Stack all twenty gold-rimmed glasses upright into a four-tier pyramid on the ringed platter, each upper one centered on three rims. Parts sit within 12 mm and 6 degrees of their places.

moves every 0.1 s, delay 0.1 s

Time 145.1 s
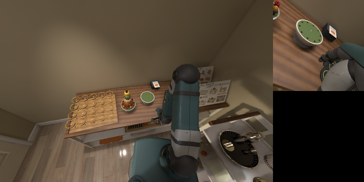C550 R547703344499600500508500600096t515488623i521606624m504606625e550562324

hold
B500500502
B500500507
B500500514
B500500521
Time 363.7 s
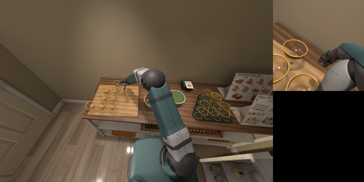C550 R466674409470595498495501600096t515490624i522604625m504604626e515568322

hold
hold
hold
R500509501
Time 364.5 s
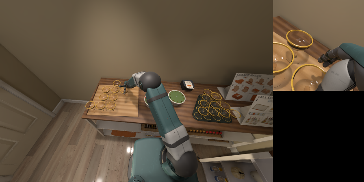C550 R465685409469595498495501600096t515490624i522604625m504604626e513574325

hold
R500500500
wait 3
Rt500506501i499493501m500496500
hold
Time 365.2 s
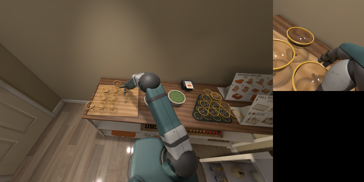C550 R465686409469595498495500600096t515491624i521602625m504603626e513574325

Rm500496500
Ri500497500m500496500
Ri500497500m500496500
Rt500498500m500495500
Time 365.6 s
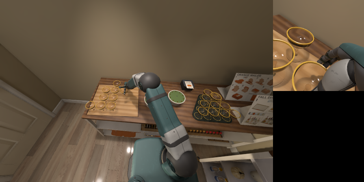C550 R465686409469595498495500600085t515497626i521596626m504598626e513574325

Rt500494499i500497500m500495500
Rm500495500
Ri500497500m500495500
Ri500497500m500495500
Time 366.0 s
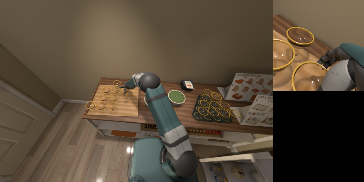C550 R465686409469595498495500600085t515492624i521592626m504592625e513574325

Rm500495500
Ri500497500m500495500
Ri500497500m500495500
Rm500495500
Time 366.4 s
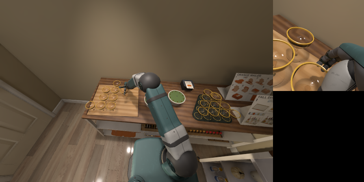C550 R465686409469595498495500600082t515492624i521590626m504587626e513574325

Ri500497500m500500499
Ri500497500m500502500
Ri500497500m500502500
Rt500501500i500502499m501500500
Rt500508502i500498500m500497500
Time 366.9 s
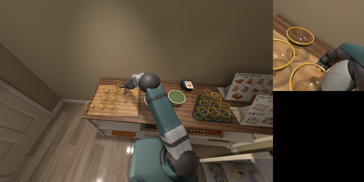C550 R465686409469595498495500600080t515491624i521587626m504586625e513574325

Rt500516503i500493500m500494499
Rt501521503i500488500m500493499
Rt500518503
Rt500518502i500488499m500493499
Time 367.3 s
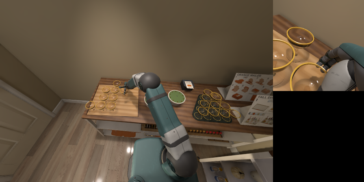C550 R465686409469595498495500600075t515496625i521587625m504585625e513574325

hold
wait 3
R501500501
hold
R500500500
